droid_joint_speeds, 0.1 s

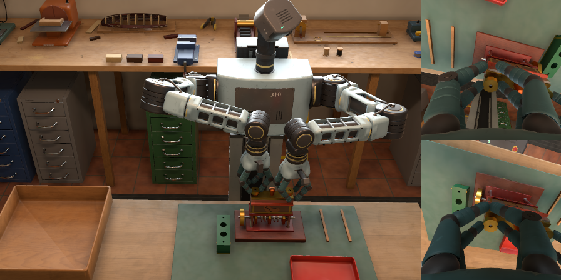R joints 118 26 -105 109 -67 81 154, 394 -42 1038, 0 0 -100, -23 97 0, 0, tips 19 -9 128, 19 5 126, -19 18 130, -19 -18 130. L joints 100 31 -88 104 -80 95 -3, 430 70 1038, 0 0 -100, 23 -97 0, 10, tips 19 14 130, 19 -12 130, -19 -19 131, -19 18 131. Torso joints 698. Base. Camera 1526 -147 2026, -81 -2 -59, -2 100 0

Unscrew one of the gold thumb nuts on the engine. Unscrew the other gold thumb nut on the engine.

[0.00, 0.00, 0.00, 0.00, 0.00, 0.00, 0.00, 0.93, 0.000, 0.022, 0.006, 0.000, -0.022, 0.003, 0.000, 0.000, 0.000, 0.000, 0.000, 0.000, -0.01, 0.01, -0.01, 0.01, -0.01, -0.01, 0.00, 1.00, 0.000, 0.000, 0.000, 0.000, 0.011, -0.004, 0.000, 0.012, -0.006, 0.000, -0.015, -0.009, -0.001, 0.000, 0.000, 0.00]
